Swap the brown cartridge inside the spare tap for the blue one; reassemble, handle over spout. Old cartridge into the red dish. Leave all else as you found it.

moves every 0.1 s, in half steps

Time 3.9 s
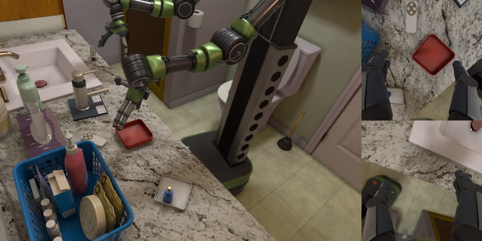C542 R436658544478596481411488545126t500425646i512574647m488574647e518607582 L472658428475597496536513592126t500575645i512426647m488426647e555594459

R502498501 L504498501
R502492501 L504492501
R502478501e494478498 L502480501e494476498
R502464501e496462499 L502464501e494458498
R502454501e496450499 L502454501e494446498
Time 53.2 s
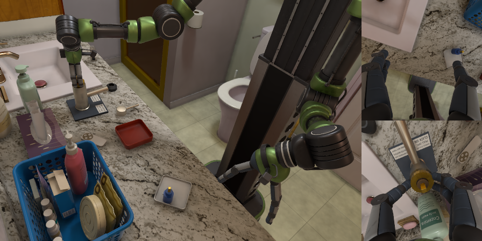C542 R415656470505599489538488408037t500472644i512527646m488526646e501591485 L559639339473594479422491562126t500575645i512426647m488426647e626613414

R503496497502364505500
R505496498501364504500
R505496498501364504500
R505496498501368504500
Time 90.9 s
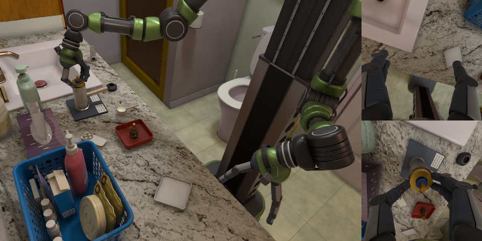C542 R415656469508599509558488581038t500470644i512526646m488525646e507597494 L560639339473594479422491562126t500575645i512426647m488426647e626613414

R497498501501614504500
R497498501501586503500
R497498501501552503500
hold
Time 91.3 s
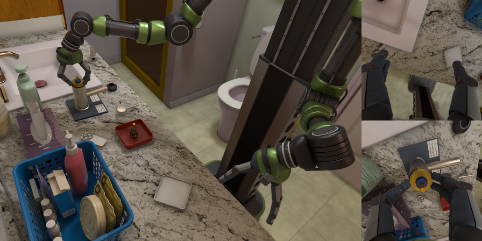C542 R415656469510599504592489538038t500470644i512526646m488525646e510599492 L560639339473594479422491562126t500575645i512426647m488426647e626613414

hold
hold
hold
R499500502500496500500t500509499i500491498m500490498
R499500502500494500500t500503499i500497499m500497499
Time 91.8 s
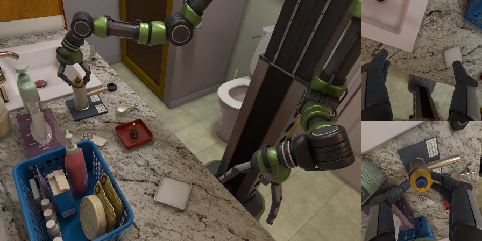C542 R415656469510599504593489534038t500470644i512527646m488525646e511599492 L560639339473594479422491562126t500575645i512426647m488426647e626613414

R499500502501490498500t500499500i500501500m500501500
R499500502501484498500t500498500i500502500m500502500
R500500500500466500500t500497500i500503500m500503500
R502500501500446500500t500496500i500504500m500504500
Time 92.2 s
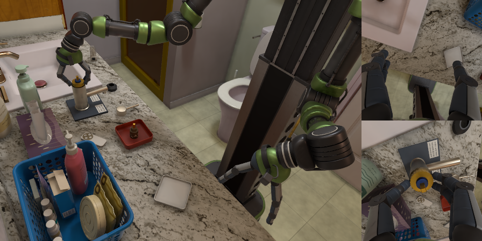C542 R415656469510599505590489543043t500468644i512529647m488528647e510599492 L560639339473594479422491562126t500575645i512426647m488426647e626613414

R504498499500416500500t500495501i500506500m500508500
R504498499500392500500t500498501
R504498499498374499500i500503500m500504500
R503496499498366499500i500501500
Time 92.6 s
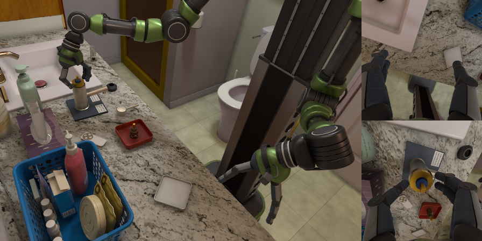C542 R415656470506599511553488584053t500464645i512535647m488534647e507597494 L560639339473594479422491562126t500575645i512426647m488426647e626613414

R503496499498364499500
R503496499497364501500
R503498499498366499500
R504498499498366499500
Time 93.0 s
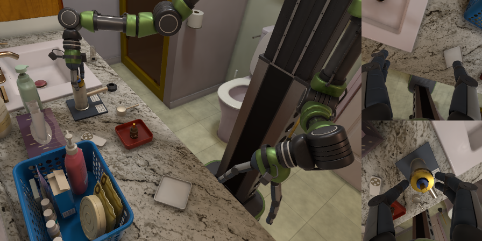C542 R415656469497599511477488597052t500465645i512535647m488534647e498590494 L560639339473594479422491562126t500575645i512426647m488426647e626613414

R504496501500366500500
R504496501500366500500
R504496501500366500500
R504496501501366498500
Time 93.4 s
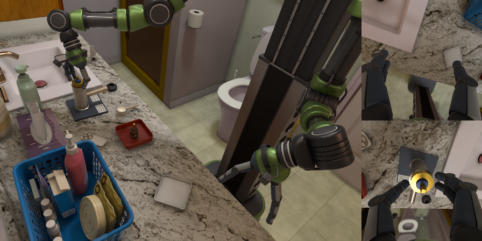C542 R415656470489599506415488552052t500465645i512535647m488534647e490582491 L560639339473594479422491562126t500575645i512426647m488426647e626613414

R506496500501364498500
R504496501501364498500
R506498502500364500500
R504496501500366500500
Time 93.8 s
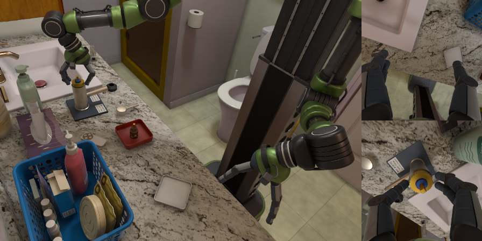C542 R415656470488599497404488475052t500465645i512535647m488534647e486576486 L560639339473594479422491562126t500575645i512426647m488426647e626613414

R506498502500366500500
R504498501503366499500
R502498501502364501500
R501498503502364501500
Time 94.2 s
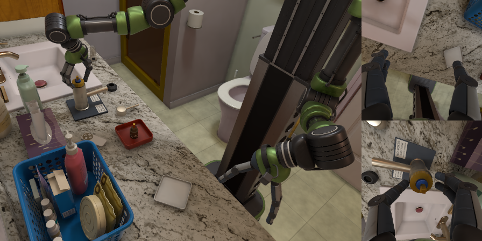C542 R415656470494599490450488414052t500465645i512535647m488534647e492582484 L560639339473594479422491562126t500575645i512426647m488426647e626613414

R501498503502364501500
R501498503502366501500
R502498501502366501500
R502498501502366501500
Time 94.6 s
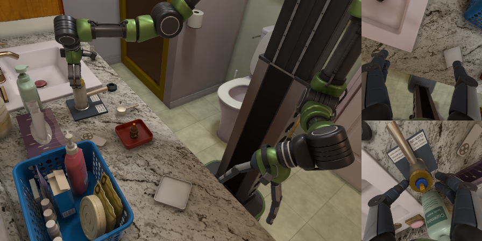C542 R415656470503599488526488404052t500465645i512535647m488534647e500590485 L560639339473594479422491562126t500575645i512426647m488426647e626613414

R502498501502366501500
R502498501500366500500
R502498501499366502500
R502498501499368502500
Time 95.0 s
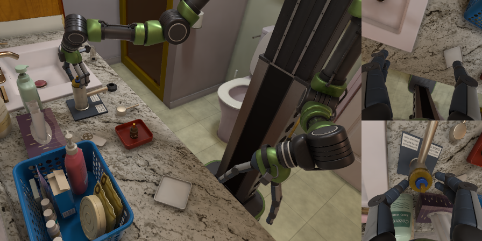C542 R415656469511599494586488451052t500465645i512535647m488534647e507596488 L560639339473594479422491562126t500575645i512426647m488426647e626613414

R502498501501390503500
R502498501501416503500
R500496500499450502500
R502498501
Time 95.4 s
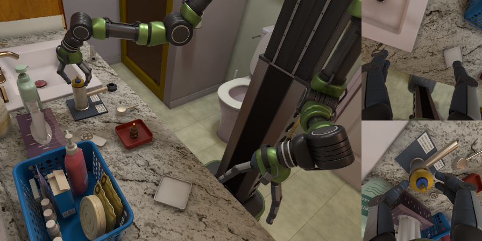C542 R415656469511599501599489503052t500465645i512535647m488534647e510599491 L560639339473594479422491562126t500575645i512426647m488426647e626613414

hold
hold
hold
R502498501500498500500t500504500i500496500m500496500
R502498501500496500500t500505500i500495500m500495500
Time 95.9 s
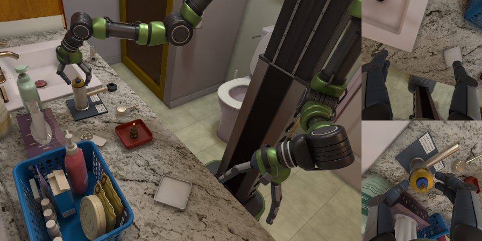C542 R415656469511599501599489507052t500465645i512534647m488534647e510599491 L560639339473594479422491562126t500575645i512426647m488426647e626613414

R502498501500494500500i500495500m500495500
R502498501500498500500t500504500i500495500m500495500
R504498501500518500500t500499500i500495500m500495500
R504498501500544500500t500499500i500495500m500495500
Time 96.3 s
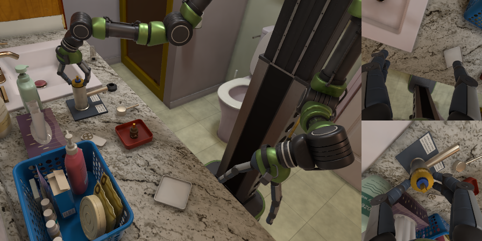C542 R415656470511599501599489507043t500469645i512529647m488528647e510599491 L560639339473594479422491562126t500575645i512426647m488426647e626613414

R504498501500582500500i500500499m500495500
R504498501500610500500t500506499i500496499m500496499
R501500503500628500500t500520494i500486496m500487496
R501498503502636501500t500533487i500476492m500478492
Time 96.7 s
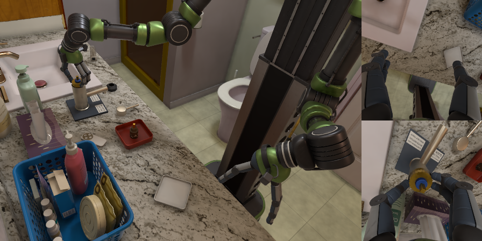C542 R415656470511599494588488453040t500469645i512526646m488525646e508597488 L560639339473594479422491562126t500575645i512426647m488426647e626613414

R503498503502638501500t500535485i500474491m500476491
R506498502502638501500i500474490m500475490
R508498503500638500500i500473490
R508498501500638500500
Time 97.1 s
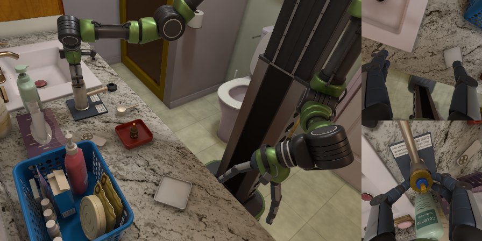C542 R415656470503599488527488404037t500471644i512526646m488525646e501591485 L559639339473594479422491562126t500575645i512426647m488426647e626613414

R508498501501638498500
R507498498501638498500
R507496498501638498500
R508496496501638498500
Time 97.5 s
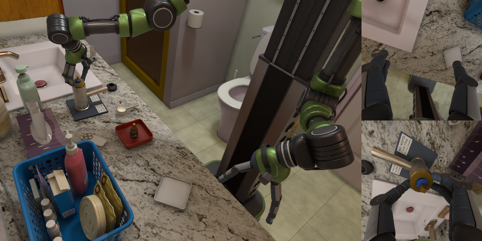C542 R415656470493599490449488415037t500471644i512526646m488525646e492582484 L560639339473594479422491562126t500575645i512426647m488426647e626613414

R508496496499638497500
R508496496498636499500
R506496496498638499500
R507498494498638499500
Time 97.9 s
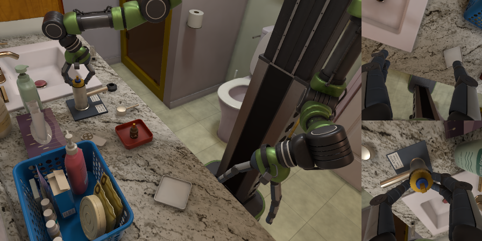C542 R415656470488599498403488477037t500471644i512526646m488525646e487577486 L559639339473594479422491562126t500575645i512426647m488426647e626613414

R505498493498638499500
R505498493498638499500
R502496494497638501500
R502496494497638501500
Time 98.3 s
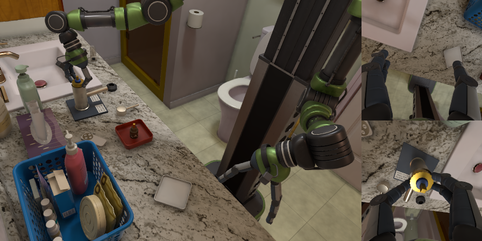C542 R415656470490599508417488554037t500471644i512526646m488525646e490581490 L560639339473594479422491562126t500575645i512426647m488426647e626613414

R500496494497638501500
R499498496497638501500
R499498496497638501500
R499496497497638503500
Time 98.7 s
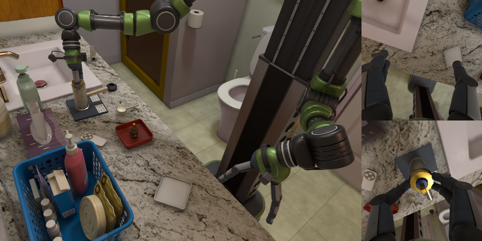C542 R415656470499599512482488598037t500472644i512526646m488525646e498590493 L560639339473594479422491562126t500575645i512426647m488426647e626613414

R499496497499638504500
R499498497499638504500
R498498499499638502500
R498496499499634502500
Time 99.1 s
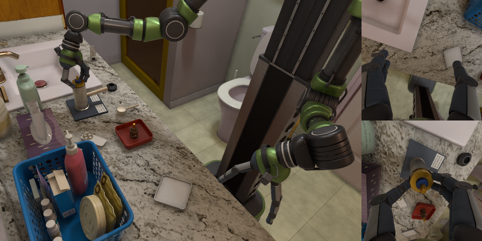C542 R415656470508599510558488581037t500471644i512526646m488525646e507597494 L560639339473594479422491562126t500575645i512426647m488426647e626613414

R500496500499614502500
R500496500501586504500
R500496500501552504500
hold
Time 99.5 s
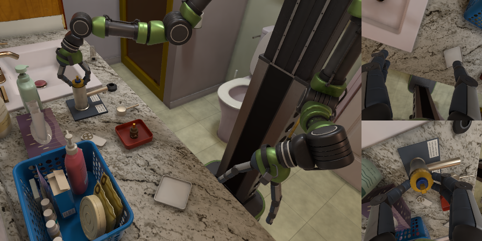C542 R415656469511599504592488537037t500471644i512526646m488525646e510599492 L560639339473594479422491562126t500575645i512426647m488426647e626613414

hold
hold
hold
R502496501500498500500t500525492i500478493m500480494
R502496501500494500500t500509498i500492498m500493498
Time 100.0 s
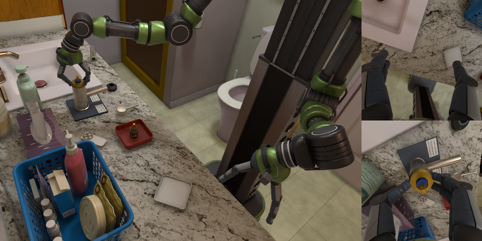C542 R415656469511599504593489534037t500471644i512526646m488525646e510599492 L560639339473594479422491562126t500575645i512426647m488426647e626613414

R502496501500490500500t500499500i500501500m500501500
R500498500499484502500t500498500i500502500m500502500
R502498501499468502500t500497500i500503500m500503500
R502498501500448500500t500496500i500503500m500504500
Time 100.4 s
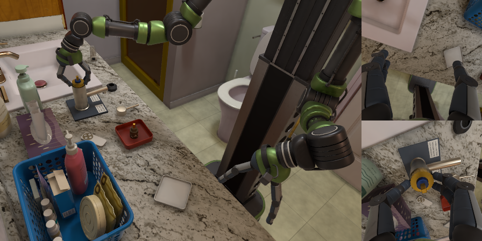C542 R415656469510599504590489543043t500469644i512530646m488528646e510599492 L560639339473594479422491562126t500575645i512426647m488426647e626613414

R504498501502416501500t500495501i500505500m500507500
R504498499500390500500t500497501
R504498499500374500500i500503500m500504500
R503498499497368501500
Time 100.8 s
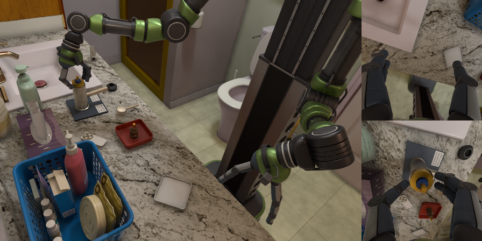C542 R415656469506599510553488584052t500465645i512534646m488534646e506596494 L560639339473594479422491562126t500575645i512426647m488426647e626613414

R503498499497366501500
R502496501497364501500
R504496501500364500500
R504498499500364500500
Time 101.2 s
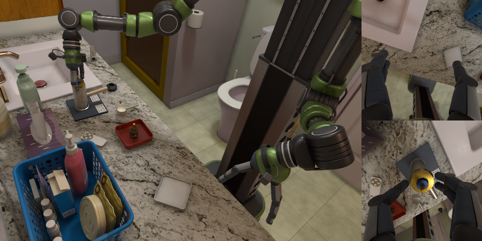C542 R415656470497599511477488597052t500465645i512534646m488534646e498590494 L560639339473594479422491562126t500575645i512426647m488426647e626613414

R504498499500366500500
R504496499498366499500
R504496501500366500500
R506496502501366498500
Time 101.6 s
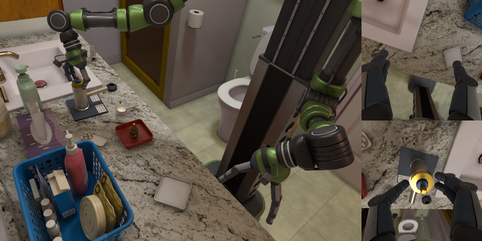C542 R415656470489599506415488552052t500465645i512534646m488534646e490581491 L560639339473594479422491562126t500575645i512426647m488426647e626613414

R506496502501366498500
R506496502501366498500
R504496501500366500500
R504498501500364500500
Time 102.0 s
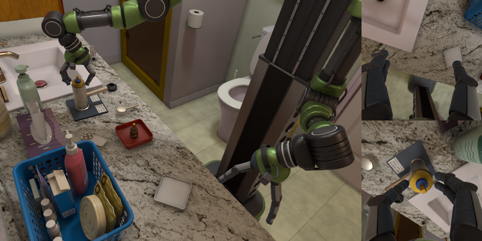C542 R415656470488599497404488476052t500465645i512534646m488534646e486576486 L560639339473594479422491562126t500575645i512426647m488426647e626613414

R504498501500364500500
R504498501502364501500
R502496501502366501500
R503498503502366501500
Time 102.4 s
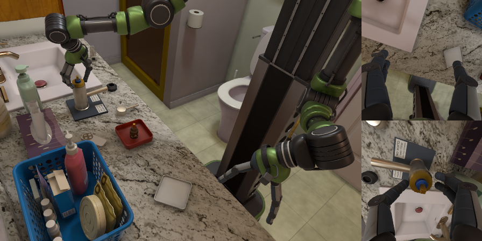C542 R415656470494599489450488415052t500465645i512534646m488534646e492582484 L560639339473594479422491562126t500575645i512426647m488426647e626613414

R503498503502366501500
R504498501502364501500
R502498501502364501500
R502498501502366501500
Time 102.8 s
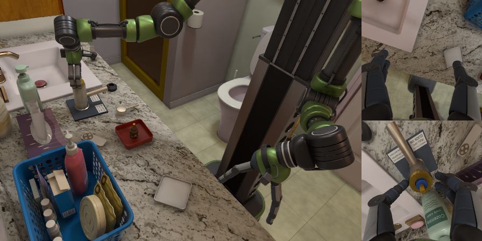C542 R415656470503599488526488404052t500465645i512534646m488534646e500590485 L560639339473594479422491562126t500575645i512426647m488426647e626613414

R502498501502366501500
R502498501501370503500
R499498502501390503500
R499498502499416502500
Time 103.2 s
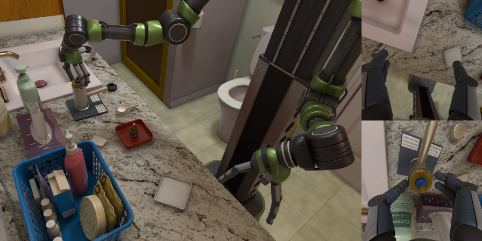C542 R415656470510599494584488448052t500465645i512534646m488534646e508596488 L560639339473594479422491562126t500575645i512426647m488426647e626613414

R499498502499450502500
hold
R504498501
hold
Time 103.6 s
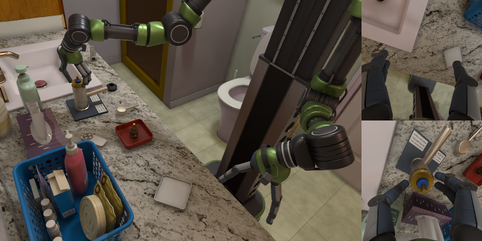C542 R415656470510599496594489468052t500465645i512534646m488534646e509598489 L560639339473594479422491562126t500575645i512426647m488426647e626613414

hold
hold
R502498501500498500500t500505500i500495500m500495500
R502498501500496500500
